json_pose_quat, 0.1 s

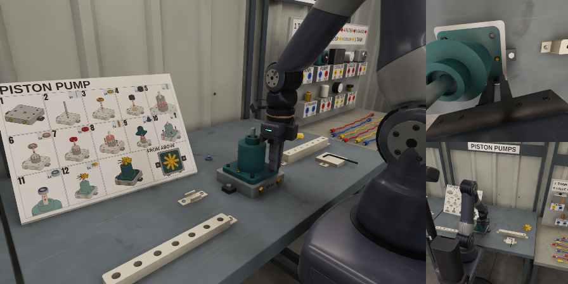R 360 -35 55, 0 0 -100, 20 -98 0, 14. Base. Camera -19 519 352, 70 -62 -34, -66 -75 1
{"arm": {"position": [0.360, -0.035, 0.055], "rotation": [0.001, -0.995, -0.103, 0.001], "gripper": 0.014}, "base": [0.000, 0.000, 0.000]}

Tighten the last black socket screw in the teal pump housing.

{"arm": {"position": [0.361, -0.036, 0.055], "rotation": [0.001, -0.974, -0.227, 0.001], "gripper": 0.024}}
